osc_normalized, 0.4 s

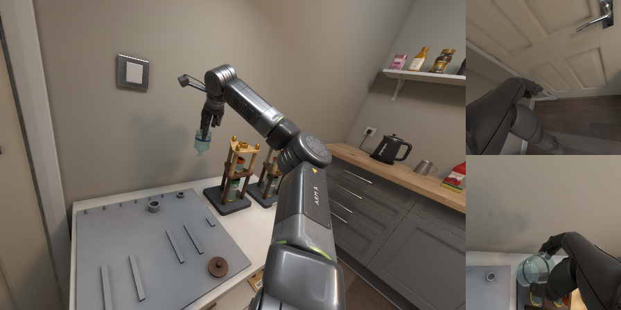R 462 -654 301, 0 0 -100, 50 -87 0, 51, tips 15 13 124, 25 79 125, 7 80 126, -10 42 57, -22 41 51. L 569 79 382, 0 0 -100, -100 0 0, 96, tips 15 12 123, 21 -106 124, 4 -106 125, -13 -107 122, -28 -104 102. Base. Head -68 17. Camera 160 -89 500, 27 -89 -37, -90 -37 23

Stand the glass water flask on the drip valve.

[-0.346, -0.233, 0.386, 0.000, 0.000, 0.000, 0.23, 0.000, 0.000, 0.000, 0.000, 0.000, 0.000, 0.000, 0.000, 0.000, 0.000, 0.000, 0.000, 0.000, 0.000, 0.000, 0.000, 0.000, 0.000, 0.000, 0.000, 0.000, -1.00, 0.000, 0.000, 0.000, 0.000, 0.000, 0.000, 0.000, 0.000, 0.000, 0.000, 0.000, 0.000, 0.000, 0.000, 0.000, 0.000, 0.000, 0.000, 0.000, 0.000]
